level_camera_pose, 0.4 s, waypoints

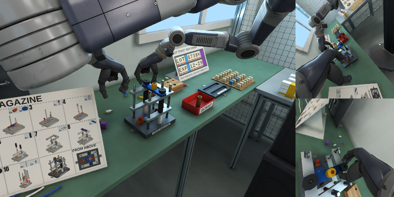R 14 407 824, 0 100 0, -100 0 8, 35, tips 15 21 124, 24 72 125, 6 72 125, -10 41 62, -21 40 56. L -95 327 574, 0 100 0, -76 0 -65, 50, tips 16 -15 124, 23 -79 125, 6 -79 125, -10 -40 66, -22 -39 60. Base. Camera 608, 3 52 86, 100 -5 0
R504602456500600500400500508035t500500500i500500500m500500500r500500500l500500500 L476582394500600500424500435050t500500500i500500500m500500500r500500500l500500500 B500500500

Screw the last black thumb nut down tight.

R504602457501600499422500438036m501501501r500500502l500500502 Lr500500499
